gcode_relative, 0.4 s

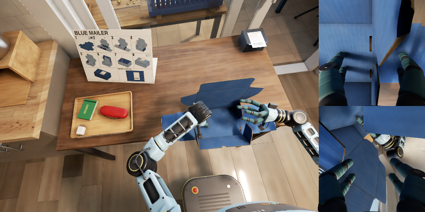R 479 -100 125, 30 95 10, -80 19 57, 75, tips 18 -46 131, 19 45 131, -19 46 131, -19 -45 131. L 474 113 18, 9 0 -100, 3 100 0, 110, tips 19 63 132, 19 -63 132, -19 -66 131, -19 66 131. Base. Camera 228 236 859, 41 5 -91, -11 -99 -10

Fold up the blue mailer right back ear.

T1 G91 G1 X0.0 Y0.0 Z0.0 A0.0 B0.0 C0.0 S79.0
T2 G91 G1 X0.2 Y-0.3 Z2.7 A-0.1 B-0.9 C-0.1 S109.0
T2 M100 (thumb) -0.4 4.5 -2.3
T2 M100 (index) 0.0 -5.4 -2.0
